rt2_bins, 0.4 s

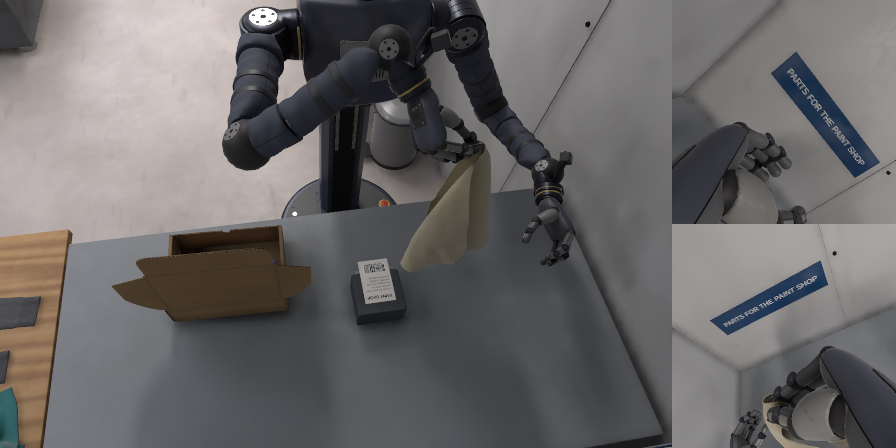R 495 115 534, 15 85 -50, 90 -33 -30, 0, tips 18 42 125, 24 53 126, 7 45 125, -13 47 122, -27 49 109. L 580 313 265, 57 -82 0, -82 -57 0, 40, tips 15 -19 124, 21 -74 125, 4 -74 126, -12 -75 121, -27 -76 110. Base. Camera 986 -214 1196, -49 9 -87, 14 99 3

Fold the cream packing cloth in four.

0 128 128 128 128 128 128 255 128 128 128 128 128 128 128 128 128 128 128 128 128 128 128 128 128 128 128 128 128 149 128 128 128 128 128 128 128 128 128 128 128 128 128 128 128 128 128 128
